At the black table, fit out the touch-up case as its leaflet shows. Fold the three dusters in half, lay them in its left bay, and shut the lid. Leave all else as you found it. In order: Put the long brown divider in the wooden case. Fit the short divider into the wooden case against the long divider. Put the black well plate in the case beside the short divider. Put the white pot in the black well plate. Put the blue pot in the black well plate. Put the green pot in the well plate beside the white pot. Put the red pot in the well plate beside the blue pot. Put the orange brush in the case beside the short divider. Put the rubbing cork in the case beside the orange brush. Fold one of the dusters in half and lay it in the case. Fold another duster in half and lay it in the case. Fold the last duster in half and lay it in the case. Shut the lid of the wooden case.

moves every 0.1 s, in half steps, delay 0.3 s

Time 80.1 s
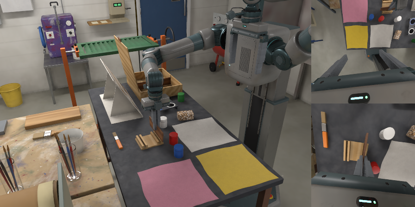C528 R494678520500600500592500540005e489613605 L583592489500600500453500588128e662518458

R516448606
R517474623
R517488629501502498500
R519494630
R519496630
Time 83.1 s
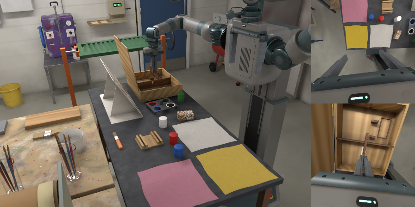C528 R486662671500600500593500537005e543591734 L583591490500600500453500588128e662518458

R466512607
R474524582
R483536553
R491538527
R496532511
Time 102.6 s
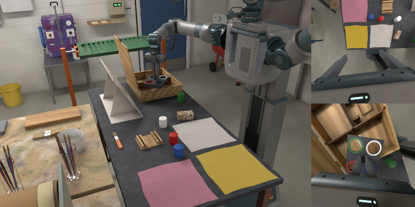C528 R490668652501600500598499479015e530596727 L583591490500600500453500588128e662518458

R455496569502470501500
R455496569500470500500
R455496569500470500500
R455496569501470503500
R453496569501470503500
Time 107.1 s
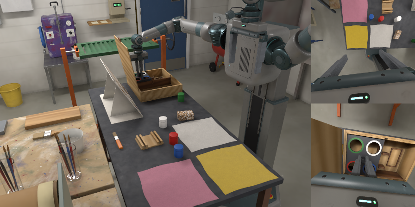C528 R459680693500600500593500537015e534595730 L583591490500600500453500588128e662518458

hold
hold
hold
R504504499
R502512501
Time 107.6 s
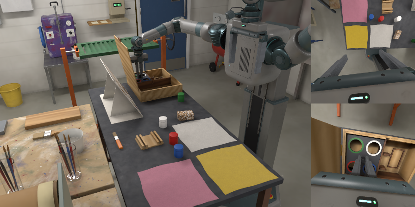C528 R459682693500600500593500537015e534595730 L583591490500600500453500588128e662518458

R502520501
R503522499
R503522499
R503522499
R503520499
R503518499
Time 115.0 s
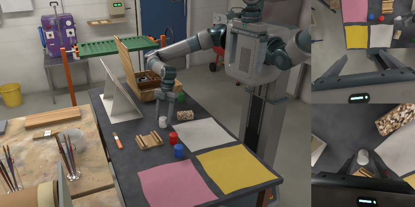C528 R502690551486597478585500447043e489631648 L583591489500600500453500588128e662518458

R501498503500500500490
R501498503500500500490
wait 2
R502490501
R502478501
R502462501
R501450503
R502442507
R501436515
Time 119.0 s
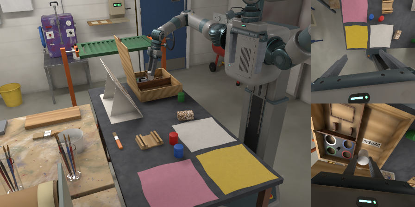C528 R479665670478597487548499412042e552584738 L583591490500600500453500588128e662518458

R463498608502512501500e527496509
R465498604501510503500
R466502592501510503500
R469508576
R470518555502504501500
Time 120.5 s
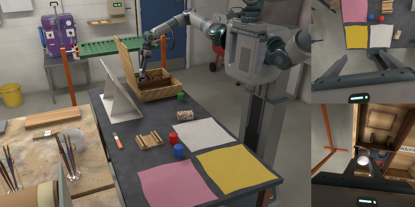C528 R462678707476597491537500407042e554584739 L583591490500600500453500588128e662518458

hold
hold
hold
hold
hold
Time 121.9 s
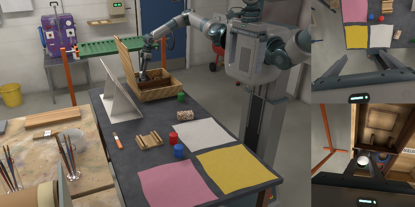C528 R463681706476597491537500407042e553584739 L583591490500600500453500588128e662518458

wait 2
R503498499
R502500501
R502504501
R502504501
R503506499
R503504499
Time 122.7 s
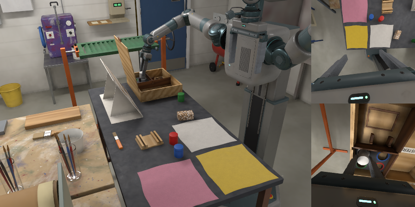C528 R462681706476597491537500407042e553585738 L583591490500600500453500588128e662518458

hold
hold
R504498501
hold
hold
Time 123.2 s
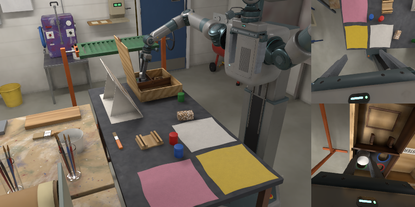C528 R462683706476597491537500407042e552585738 L583591490500600500453500588128e662518458

hold
R503502499
R503508499
R503516499
R503520499
R503520499
R503516499
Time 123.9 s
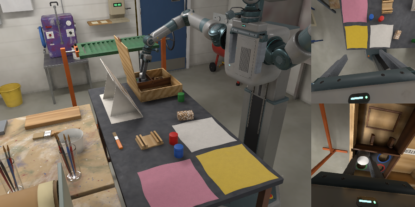C528 R462685706476597491537500407042e552585738 L583591490500600500453500588128e662518458

hold
hold
hold
hold
R503502499
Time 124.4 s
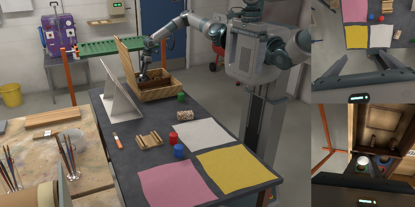C528 R462687706476597491537500407042e551586738 L583591490500600500453500588128e662518458

R503498499500500500510
R503498499500500500508
hold
hold
hold
hold
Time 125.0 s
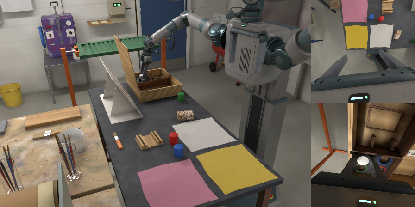C528 R462688706476597491537500407050e551586738 L583591490500600500453500588128e662518458

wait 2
R503488499
R503478499
R503462499
R503450499e513496504
R507444492e515496505
R512442481500500500504e517496505
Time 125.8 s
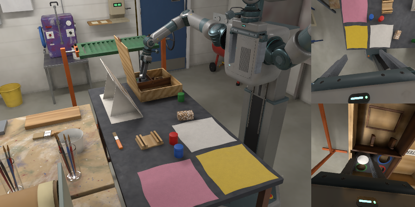C528 R462685706476597491537500407050e552585738 L583591490500600500453500588128e662518458

R524440459
R535438438500500500503
R544444415500496500500
R549456398500492500500
R551474388500488500500
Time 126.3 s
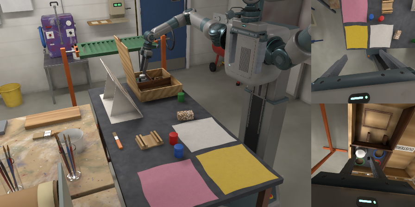C528 R465673700476597491537500407057e556583739 L583591490500600500453500588128e662518458

R552488382498486499500
R551494380498484499500e466520489
R553496380499482497504e461524490
R551496380498482499500e452532485
R554496379498482499500e442530477
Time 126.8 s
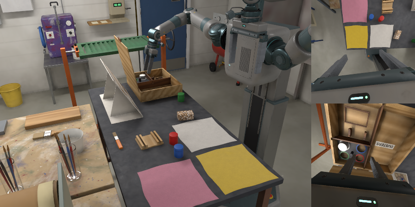C528 R476667677477597489544501410057e554583739 L583591490500600500453500588128e662518458

R554498379500484500500
R553496380500484500503
R551498380500484500500
R549498379498482499500
R547498379498482499500
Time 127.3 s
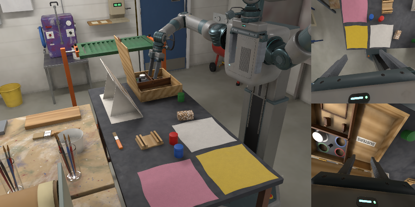C528 R487667649478597486556501417064e542590734 L583591490500600500453500588128e662518458

R547498379498482499500
R543498377500484500500
R540500376500484500503e388558397
R536500373500486500500
R534500374500488500500
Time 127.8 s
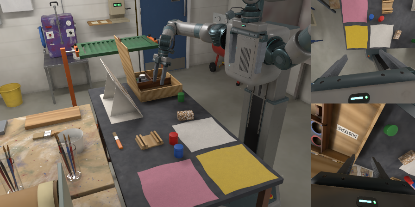C528 R497667623480597483566500425064e521601721 L583591490500600500453500588128e662518458

R532500374500490500500
R530500375500490500500
R526500374500490500500e422540355
R526502374498490499500e436532353
R524504373498490499500e446526353
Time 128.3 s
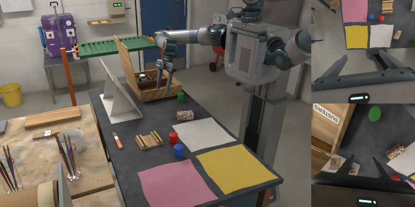C528 R503667596482597482572500431067e499613693 L583591490500600500453500588128e662518458

R524504373500490500500
R522502373499490502500
R521502375499490502500
R521502375497490501500
R521502375498490499500
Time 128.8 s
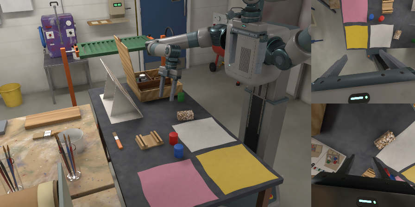C528 R507669571484597481577500436067e487619661 L583591489500600500453500588128e662518458

R521502375498490499500
R521502375498490499500e502498375
R521502375497490501500e510500377
R521502375497490501500e513494382
R521502375497490501500e521500383
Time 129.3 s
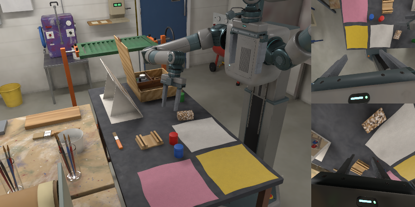C528 R512669544485597480581500441067e486622632 L583591489500600500453500588128e662518458

R521502376497490501500
R521502376497490501500
R521502376497490501500
R521502376497490501500
R520508378497490501500
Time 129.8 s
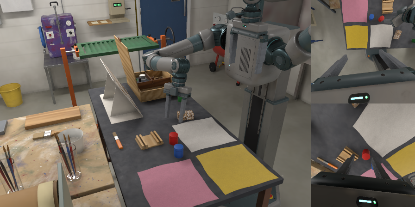C528 R516670517487597479585500448067e490621607 L583592489500600500453500588128e662518458

R516526390498492499500
R510548409498492499500
R504564440
R499568470497498501496
R497562491
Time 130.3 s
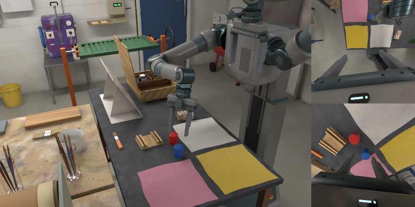C528 R520675492489597478588500453067e499621586 L583592489500600500453500588128e662518459

R497554501
R499540502
R501530503
R501518503
hold
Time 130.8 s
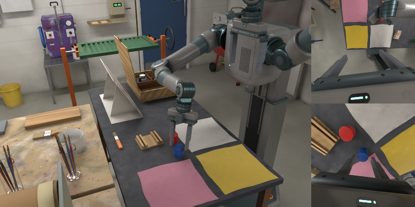C528 R520688487488597477589500454063e503627584 L583591489500600500453500588128e662518459

hold
hold
hold
hold
R499498504
R498498506
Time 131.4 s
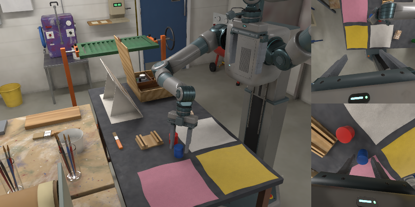C528 R520690487488597477589500454063e503629584 L583592489500600500453500588128e662518459

hold
hold
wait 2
R501498503500500500460
R501498503500500500460
R501498503500500500460
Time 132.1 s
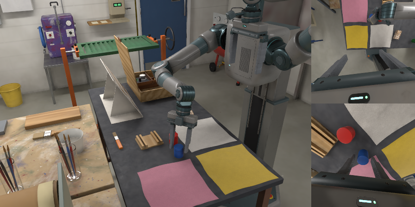C528 R520690488488597477589500454063e503629584 L583592489500600500453500588128e662518459

R501498503500500500490
R501498503500500500490
R501498503500500500490
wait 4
R501490503
R501480503
R501464503
R501452504
R501442509
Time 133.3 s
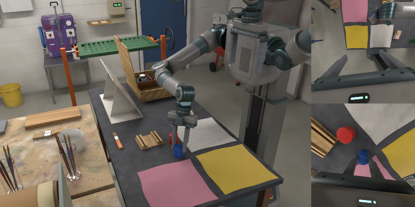C528 R520690488488597477589500454043e503628584 L583592489500600500453500588128e662518459

R503438516
R506436527
R508434540
R508436553
R505442564
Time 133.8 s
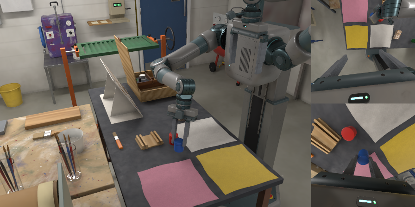C528 R520679489488597477589500454043e500622585 L583592489500600500453500588128e662518459

R498454579500504500500
R491470594500508500500
R485482605500512500500
R481490612503514499500
R480496615503514499500
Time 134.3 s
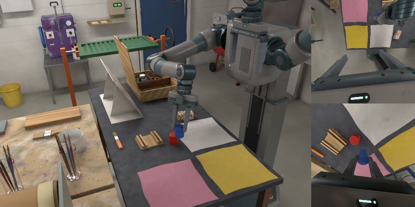C528 R520667503487596477588500453043e494618595 L583592489500600500453500588128e662518458

R480498615503512499500
R480500615502512501500
R480498615502512501500
R480498615500514500500
R478498615501514498500
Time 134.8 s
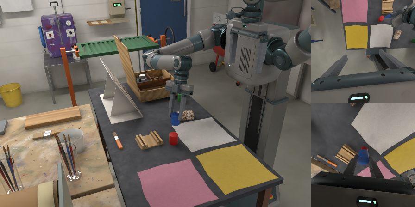C528 R516666527485596478583500445043e487619615 L583592489500600500453500588128e662518458

R478500615501512498500
R478498615503512499500
R480498615502512501500
R480498613502514501500
R480498613500514500500
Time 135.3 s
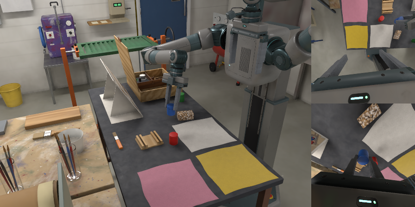C528 R511666551484596479578500437043e485620638 L583591489500600500453500588128e662518458

R480498613500512500500e519484624
R479498613500512500500
R479498613502512501500
R479498613503514499500
R480498613503514499500
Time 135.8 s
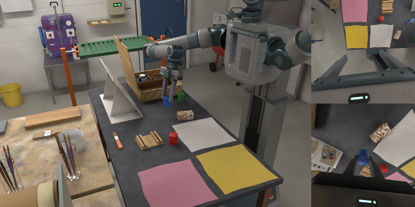C528 R506666575482596481571500430043e488618664 L583591489500600500453500588128e662518458

R480498613500512500500
R479496613500512500500
R477496612500512500500
R475496612502514501500
R473498609502514501500
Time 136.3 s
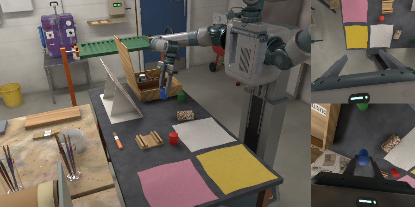C528 R501666599480597483565500424043e499613692 L583591489500600500453500588128e662518458

R473498609502512501500
R471496610500512500500
R471496610500512500500
R469496610500512500500
R469498610500512500500
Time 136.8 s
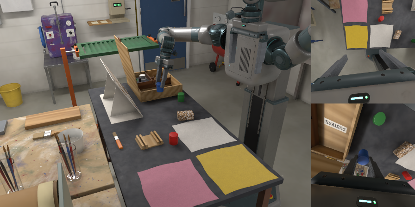C528 R495666622479597486557500418043e517604716 L583591490500600500453500588128e662518458

R467496609499512502500
R467498609501514503500
R466496607501512503500e579456542
R465496609502512501500e571464533
R464496606500512500500e565472527
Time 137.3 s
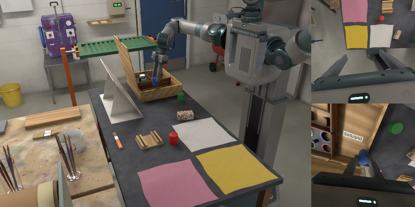C528 R489665644478597487550500414043e537592732 L583591490500600500453500588128e662518458

R464496606500512500500
R466498605500512500500
R468498601502512501500
R471502585502510501500
R472510567502508501500
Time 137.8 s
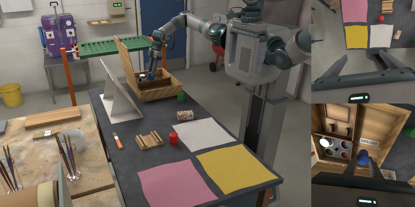C528 R480665669477597489542500409043e551585738 L583591490500600500453500588128e662518458

R472520548
R472528535
R479530520
R488532513
R496530505499500502500
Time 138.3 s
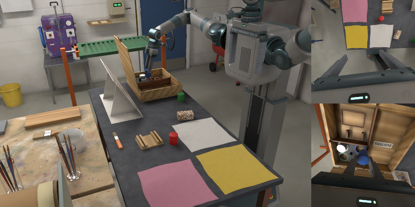C528 R474668682477597491537500407043e554583739 L583591490500600500453500588128e662518458

R499530502
R503530499
R503530499
R503526499
R502522501
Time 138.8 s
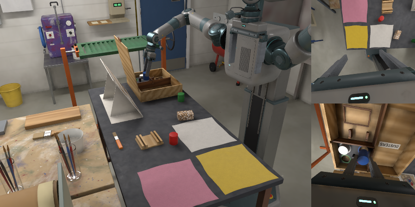C528 R471675685476597491537500407043e552584738 L583591490500600500453500588128e662518458

hold
hold
hold
hold
hold
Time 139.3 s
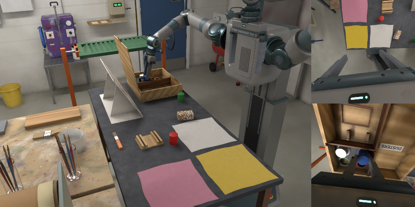C528 R471681685476597491537500407043e551584738 L583591490500600500453500588128e662518458

R503498497
R504498495
hold
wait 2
R503498499
R503500499
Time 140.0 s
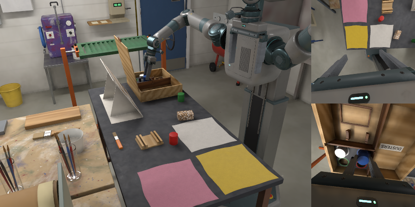C528 R471681684476597491537500407043e551584738 L583591490500600500453500588128e662518458

R503504499
R503506499
R503506499
R503506499
hold
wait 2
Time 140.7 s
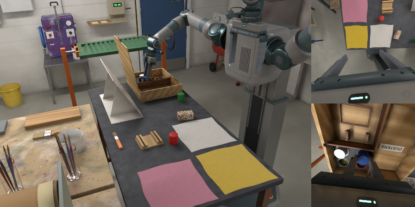C528 R471683684476597491537500407043e550585737 L583591490500600500453500588128e662518458

hold
R502502501
R502508501
R502514501
R503518499
R503516499
